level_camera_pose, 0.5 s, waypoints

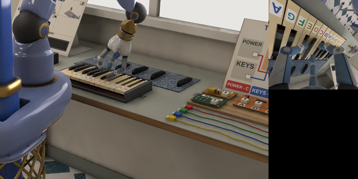R -70 532 1611, -37 91 20, -75 -42 52, 36, tips 0 -26 147, 22 13 147, -23 13 146. Base. Camera 611, 2 35 94, 100 -5 0
R483633653463591520425458552036t500500500i500500500m500500500 B500500500

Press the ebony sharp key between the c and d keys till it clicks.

R482634658493600504417492555038i501501500m499501500
